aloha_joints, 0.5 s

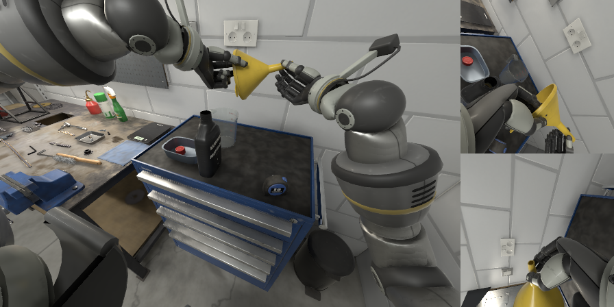R joints 58 8 -31 120 22 -66 151, 596 65 1305, 38 85 37, 82 -12 -56, 10, tips 14 27 104, 18 51 106, 4 49 105, -11 44 102, -23 46 92. L joints 137 70 -102 131 70 -53 170, 549 158 1309, 58 -81 -12, -59 -52 62, 0, tips 13 -30 104, 22 -41 104, 6 -41 105, -8 -33 52, -17 -33 47. Torso joints 257. Camera 179 33 1370, 73 30 -62, 38 -93 0
[2.391, 1.217, -1.780, 2.278, 1.229, -0.930, 2.966, 0.00, 0.013, -0.030, 0.104, 0.022, -0.041, 0.104, 0.006, -0.041, 0.105, -0.008, -0.033, 0.052, -0.017, -0.033, 0.047, 1.009, 0.137, -0.536, 2.091, 0.376, -1.149, 2.638, 0.13, 0.014, 0.027, 0.104, 0.018, 0.051, 0.106, 0.004, 0.049, 0.105, -0.011, 0.044, 0.102, -0.023, 0.046, 0.092, 0.257]

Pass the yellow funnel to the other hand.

[2.394, 1.229, -1.780, 2.274, 1.226, -0.932, 2.913, 0.00, 0.016, -0.058, 0.090, 0.016, -0.030, 0.099, 0.003, -0.028, 0.096, -0.008, -0.033, 0.049, -0.018, -0.034, 0.044, 0.989, 0.158, -0.522, 2.119, 0.390, -1.151, 2.634, 0.21, 0.015, 0.023, 0.104, 0.017, 0.055, 0.106, 0.004, 0.053, 0.105, -0.011, 0.049, 0.102, -0.023, 0.051, 0.092, 0.257]
